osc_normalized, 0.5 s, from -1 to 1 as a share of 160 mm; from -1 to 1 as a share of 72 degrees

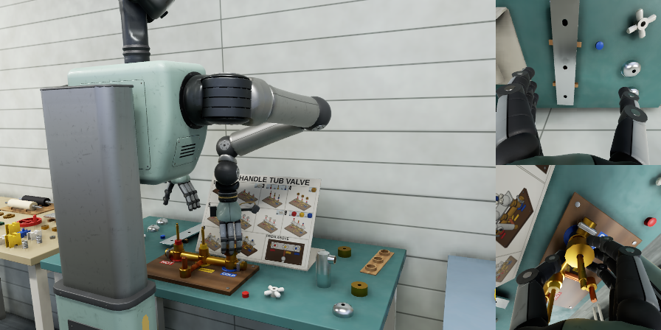R 314 -84 84, -5 -3 -100, -81 -58 6, 38, tips 0 -27 145, 23 21 145, 0 29 147, -23 18 145. L 537 269 135, 1 0 -100, 8 100 0, 126, tips 0 76 145, 23 -73 146, 0 -74 147, -23 -75 147. Base. Camera -732 -697 545, 88 45 -17, 45 -89 -4

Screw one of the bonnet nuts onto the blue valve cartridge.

[0.015, -0.018, -0.002, -0.008, -0.005, -0.773, 0.63, 0.000, 0.000, 0.000, 0.000, 0.000, 0.000, 0.000, 0.000, 0.000, 0.000, 0.000, 0.000, 0.000, 0.000, 0.000, 0.000, 0.000, 0.000, -1.00, 0.000, 0.000, 0.000, 0.000, 0.000, 0.000, 0.000, 0.000, 0.000, 0.000, 0.000, 0.000, 0.000, 0.000, 0.000]
